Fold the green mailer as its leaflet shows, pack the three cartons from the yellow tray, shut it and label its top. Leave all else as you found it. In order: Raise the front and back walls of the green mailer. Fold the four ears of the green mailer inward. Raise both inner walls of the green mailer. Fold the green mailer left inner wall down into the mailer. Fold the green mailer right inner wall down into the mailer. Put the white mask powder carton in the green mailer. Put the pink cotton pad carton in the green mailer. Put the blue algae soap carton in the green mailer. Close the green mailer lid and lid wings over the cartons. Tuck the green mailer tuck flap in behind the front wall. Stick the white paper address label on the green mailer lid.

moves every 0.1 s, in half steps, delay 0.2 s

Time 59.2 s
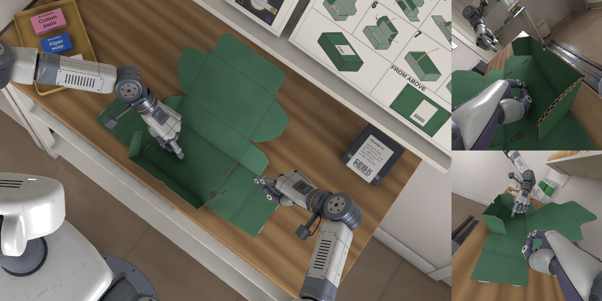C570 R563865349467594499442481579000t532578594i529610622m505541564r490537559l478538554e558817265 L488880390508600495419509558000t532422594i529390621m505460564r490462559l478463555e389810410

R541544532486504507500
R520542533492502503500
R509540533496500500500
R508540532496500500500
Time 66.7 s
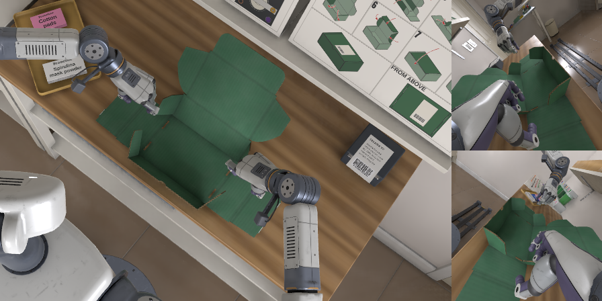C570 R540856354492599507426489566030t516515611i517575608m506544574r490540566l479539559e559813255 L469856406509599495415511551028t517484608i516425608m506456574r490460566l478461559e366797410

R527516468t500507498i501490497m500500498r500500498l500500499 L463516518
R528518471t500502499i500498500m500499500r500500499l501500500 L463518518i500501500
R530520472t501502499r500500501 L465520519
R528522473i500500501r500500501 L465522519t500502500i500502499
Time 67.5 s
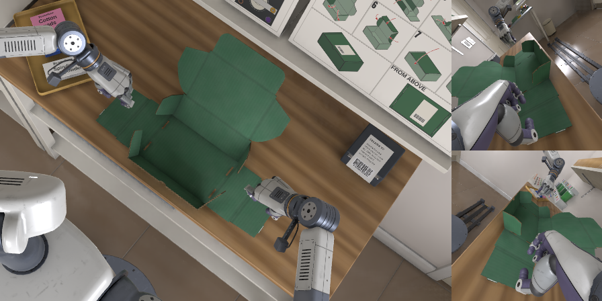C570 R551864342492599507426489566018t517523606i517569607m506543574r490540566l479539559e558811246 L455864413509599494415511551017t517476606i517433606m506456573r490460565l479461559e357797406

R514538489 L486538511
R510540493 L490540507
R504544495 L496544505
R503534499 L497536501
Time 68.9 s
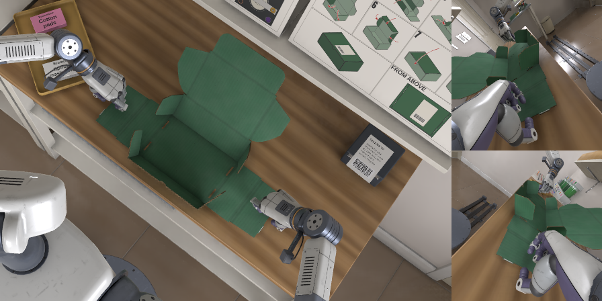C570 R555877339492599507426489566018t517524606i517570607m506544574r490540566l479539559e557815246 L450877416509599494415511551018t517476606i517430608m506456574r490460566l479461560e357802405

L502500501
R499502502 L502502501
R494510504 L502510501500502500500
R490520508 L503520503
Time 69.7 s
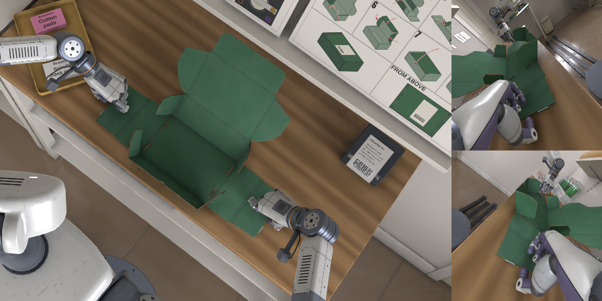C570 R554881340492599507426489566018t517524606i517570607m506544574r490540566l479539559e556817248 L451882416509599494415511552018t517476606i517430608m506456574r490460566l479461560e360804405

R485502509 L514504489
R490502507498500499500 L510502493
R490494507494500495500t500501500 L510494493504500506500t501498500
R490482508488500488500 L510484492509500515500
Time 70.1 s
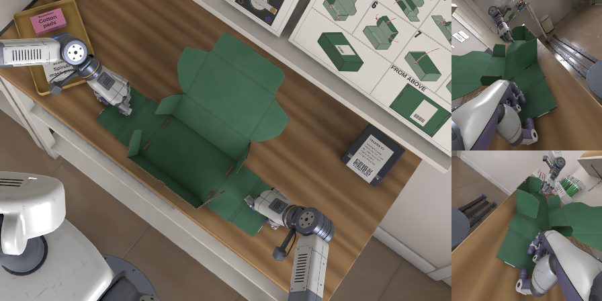C570 R552881341493600507426491566020t517522607i517570607m506544574r490540566l479539559e556818249 L453882415509600495415510552020t517478607i517430608m506456574r490460566l479461560e361804406

R486470511480498480500 L516470490515502524500
R479462512477498474500t501504497 L518462484517502530500t500495498
R474462519476500471500 L524460480520500533500
R468464523474500471500t500506496 L530464476520500533500t500493497
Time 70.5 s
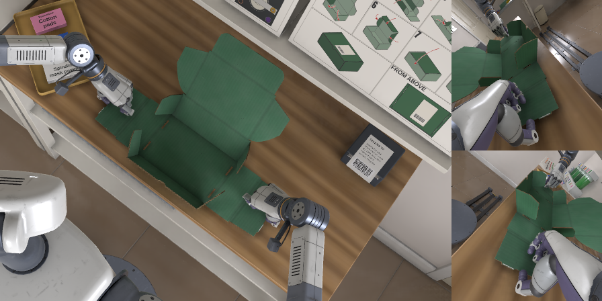C570 R551877342507600494425509566022t517520609i517570607m506544574r490540566l479539559e558814252 L454877414493600504415492553022t517480609i517430608m506456574r490460566l479461560e365799409

R463470527472500470500t500507496 L536470474521500536500t500492496
R460478530474500471500t500508495 L539478472521500536500t500490495e586476523
R457486531474500471500t501509495 L543484469522500534500
R461492528476500476500t501509496 L539490472517500530500t501489495
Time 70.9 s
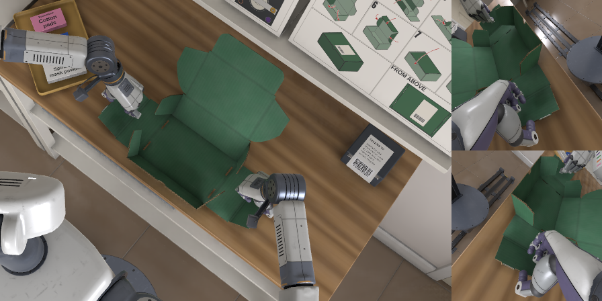C570 R546869345528593476431537562022t517520607i517570607m506544574r490540566l479539559e560812264 L458870411469593519421463549023t516481608i517430608m506456574r490460566l479461560e378794414

R487502509492500494500t501509496 L515500491505500509500t501489496
R517506488510500516500e507492461 L485506513489500486500t501490497
R531500475522500525500t500506499 L468500523482500472500
R530488476524500529500 L468488523480500467500t500493499
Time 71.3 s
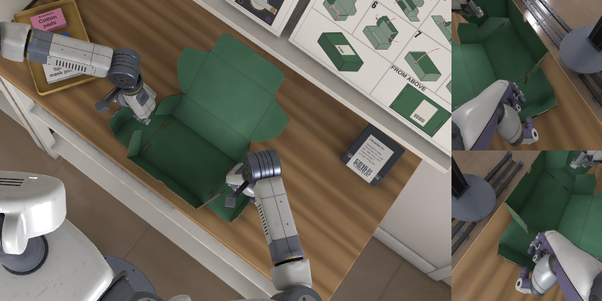C570 R544867347533590470433545560016t517526602i517570607m506544574r490540566l479539559e560812269 L461867409462590523424456547017t518476604i517430608m506456574r490460566l479461560e384792415

R526472481524500529500t500498503 L474474519480500467500t500499502
R521462483524500529500t500495504 L478462514479500469500t500505503
R512458488525498527500t500494503 L486458507481502469500t500507503
R506456492525498527500 L490456502481502469500
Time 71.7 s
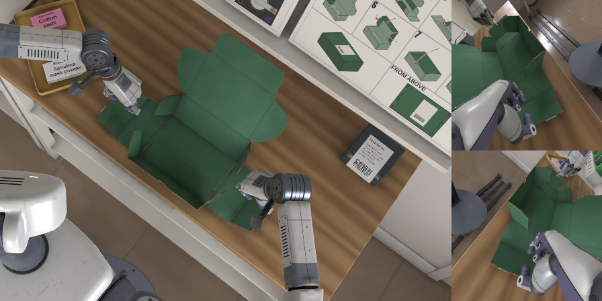C570 R548863343514598487426519565015t517527605i517570607m506544574r490540566l479539559e561809256 L456863412484598510417481552012t517471605i517430608m506456574r490460566l479461560e367793411

R501456492524498529500 L494456499479502469500
R501460494521498527500 L494460499480502471500
R502474496514500517500 L496474500489500482500
hold
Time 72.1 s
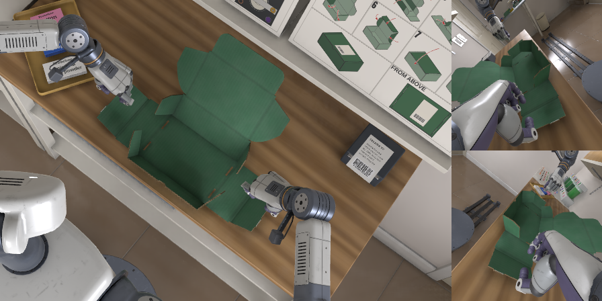C570 R548854342495600504424493565018t517524606i517570607m506544574r490540566l479539559e560807247 L455854412506600496416507554018t517476606i517430608m506456574r490460566l479461560e357793407

hold
hold
hold
hold
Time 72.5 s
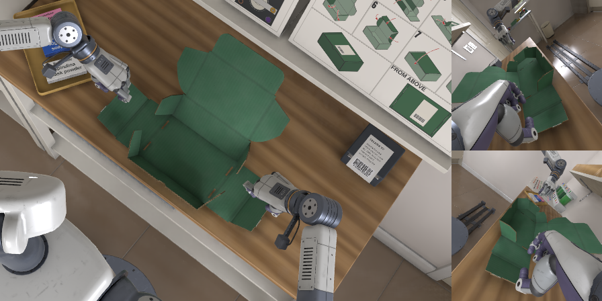C570 R548853342492599507425489565018t517524606i517570607m506544574r490540566l479539559e560807246 L455853412509599495416510554018t517476606i517430608m506456574r490460566l479461560e356793407

R498502499
hold
hold
hold
Lt500501501i500498502m500500501
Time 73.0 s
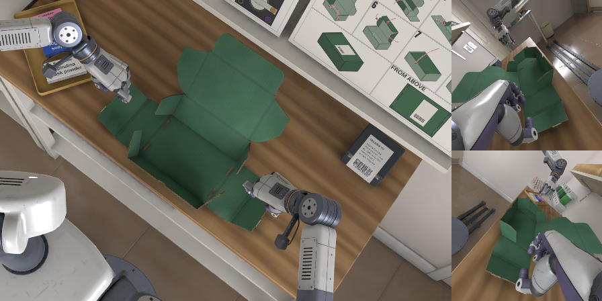C570 R548853342492599507425490565018t517524606i517570607m506544574r490540566l479539559e560807246 L455853412509599495416510553018t517476606i517430608m506456574r490460566l479461560e356793407

Lt500506509i499491511m499499512r500501505l500501501
Lt502518517i501478517m498488533r499499524l501503513
Lt499529515i502474513m498459546r497473549l499491537
Lt500528507i504479505m499446536r497442548l494458546
Lt498517500i504490500m500457515r499442528l491438528
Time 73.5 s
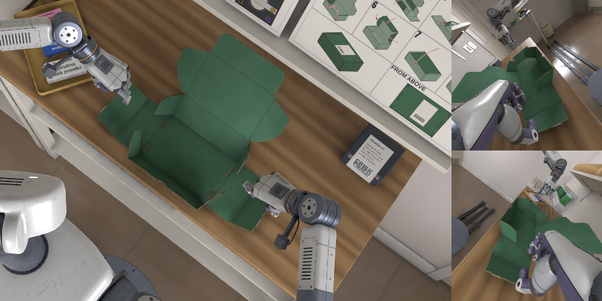C570 R548853342492599507425490565018t517524606i517570607m506544574r490540566l479539559e560807246 L455853412509599495416510554041t518488620i516413623m505451600r490461583l480464569e356793407

Lt498507499i503494499m500477501r500466507l495450505
Lt498503499i501496499m500488499r500485498l499473493
Lr500491498
Ll500494497
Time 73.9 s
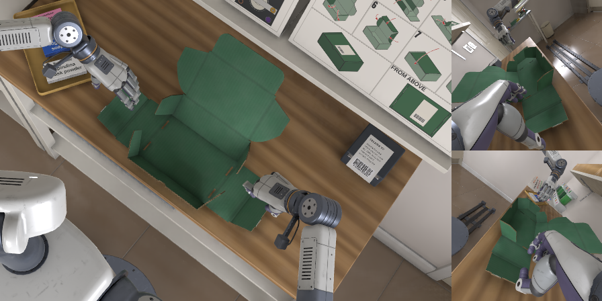C570 R548853342492599507425490565018t517524606i517570607m506544574r490540566l479539559e560807246 L455853411509599495416510554096t516511623i521396625m504399625r488401624l472403606e356793407

Rt500500501i500501501 Ll500498499
Rt500497506i499505508m500500506r500500502
Rt501486515i500517516m499505525r499499518l501497508
Rt500475517i501529515m498530545r498514543l500502530
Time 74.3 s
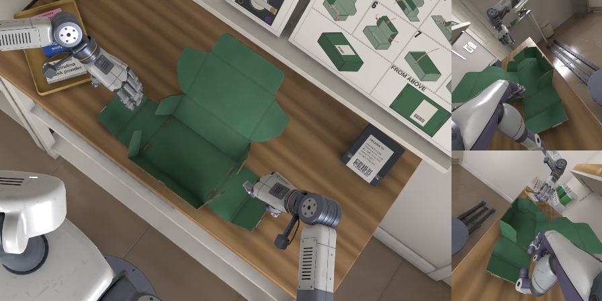C570 R548853342492599507425490565019t517524607i517571608m506544575r490540566l479539559e560807246 L455853412509599495416510554096t515512623i521394624m504394625r488394622l472396602e356793407

Rt500471510i504527507m498555542r497550551l496529547
Rt499478502i505515501m498550523r498562534l491563534
Rt498489499i503506499m501533505r499549510l493555513
Rt498496499m500514499r500520499l497531495
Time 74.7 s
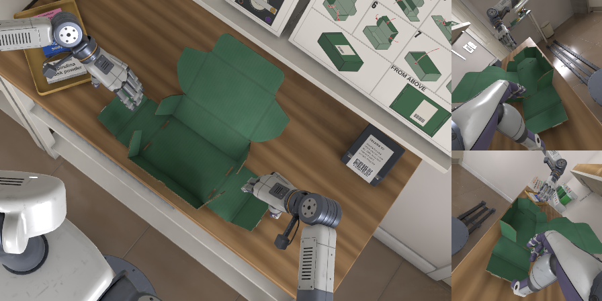C570 R548853342492599507425490565083t517495625i519603625m504584625r488570619l476553603e560807246 L455853412509599495416510554096t515512623i521394624m504394625r488393622l472396602e356793407

Rr500509499l501510495
hold
Rm500501500l500506497
Rl499506497
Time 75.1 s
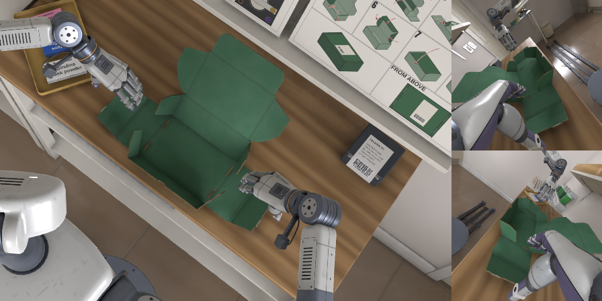C570 R548853342492599507425490565096t516488623i521606624m504606625r487605622l473597606e560807246 L455853412509599495416510553096t515512623i521394624m504394625r488393622l472396602e356793407

Rl498506497
Rl499504498
hold
hold
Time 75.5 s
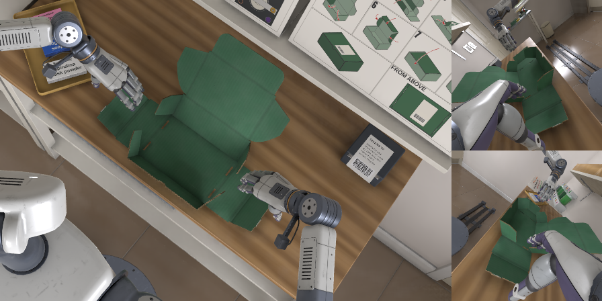C570 R548853342492599507425490565096t515488623i521606624m504606625r487607622l472604603e560807246 L455853412509599495416510553096t515512623i521394624m504394625r488393622l472396602e356793407

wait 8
R500500500505498504500t500508501i500492501m500492500r500492500l500494503 L497502501496502494500t500487501i500508501m500510500r500508500l500505503
R501502498507498508500t500511501i500488501m500488500r500488500l500491505 L496502500493502490500t500483501i500512501m500513500r500512500l500508504
R501504498508498510500t500514501i500486501m500488500r500489500 L495504502492502490500t500485501i500514501m500513501r500512500l500508504
R501504498510498511500t499508500i500493500m500494500r500494500l501495502 L497504503492504488500t500494500i500505500m500506500r500510500l500508504
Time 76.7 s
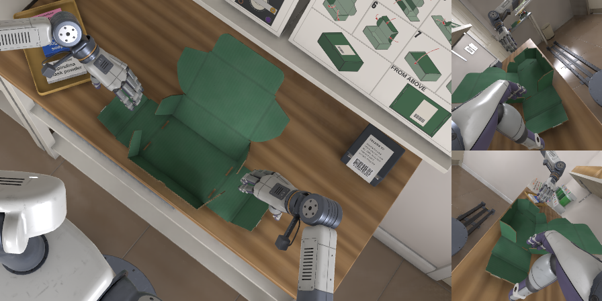C570 R548853342489599509424486564088t516495624i521598625m504599625r487599622l472599605e560808245 L455853412512599492417514554084t515501624i521402625m504403625r488401622l472401605e355793406

R499506497510496511500t500510501i500495501r500494500l501494502 L497508503492504488500t500498500i500505500m500505500r500505500l501506503
R499510497508498510500t500503500i500497500m500496500r500496500l500498501 L497510501492502488500t500496500i500501500m500501500r500504500e495506496
R501518498508498512500t500510500i500495500m500497500r500496500l500497501 L496516500491502487500t500489500i500504500m500502500e497508497
R501522498508498512500t501523498i500489500m500493500 L497522501491502487500t499500500i500502500r500501500
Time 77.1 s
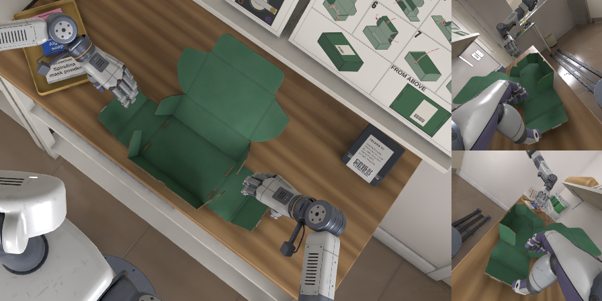C570 R548854342481597516425476561069t515506625i521589626m504592625r487591622l472592608e558810244 L454854412520597486420525555069t516494624i521410625m504410625r488410622l473409609e354795405

R501530498508498510500t500504500i500499500m500498500 L497532501492500490500m500502500
R500536500508500510500t500490500i500504500l500499501 L499536502493500490500t500506500
R499546502507500508500t499485500l500501500e491520505 L500546500495500491500
R497554503l500500501 L503552497
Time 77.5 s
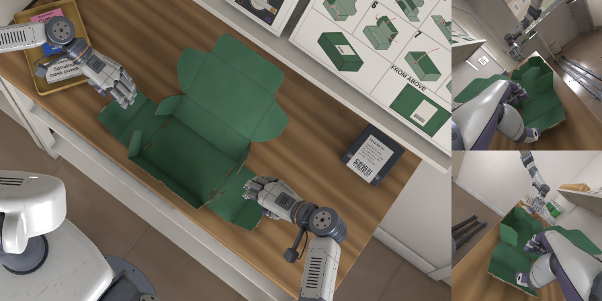C570 R547860342473594521427466559058t515514625i521585626m504588625r487589622l473590609e556814244 L454860412528594480423534553067t515494624i521412625m504412625r488411622l473410609e354799404

R497556503501500503500 L504556495499500497500
R494554504 L507552494498500499500
R481534513l500501500 L520534485
R467514525 L534514474
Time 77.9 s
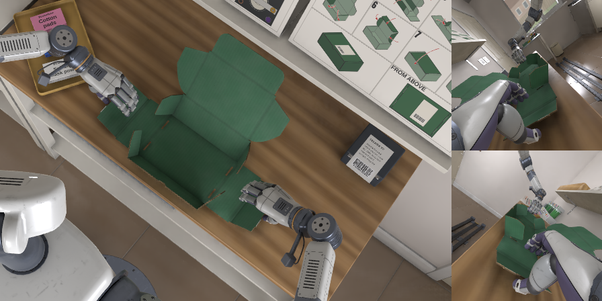C570 R546871343471593523428463558067t515506624i521588626m504588625r487589622l473589609e554819246 L455871411531593479424538553067t515494624i521412625m504412625r488411622l473410609e357805404

R461502528 L540502470e521504507
R463498529 L537500471e521504507
R463498527 L537500473e519504506
R467498525 L534498474e519504506
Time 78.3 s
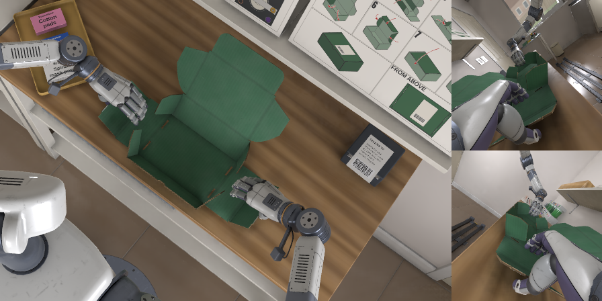C570 R539873348471593523427463558068t515505624i521588626m504588625r487589622l473590609e553821249 L463873405531593478424537553068t515495624i521412625m504412625r488411622l473410609e361807405

R471492520497500497500 L530490478503500503500t500499500
R477482516493500490500i501500499 L523482484507500510500
R480470515492500488500 L519470487508500510500
R480460515492500488500t501505501 L520460485508500510500t500495501
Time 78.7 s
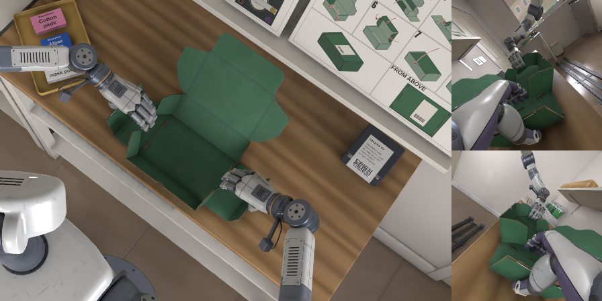C570 R534871352474594521426467559072t515501624i521587626m504588625r487589622l473591609e554821252 L468871401528594481422534553071t515498624i521412625m504412625r488411622l473410609e365806407

R473456521490500489500t501507501i500501500 L526454481509500513500t500492501
R467454525488500488500t501509501e518474532 L536452474509500513500t500490501
R460458530492500490500t501511501 L540458470508500512500t500489501
R457464533494500493500t501513501 L543464467505500509500t501488501
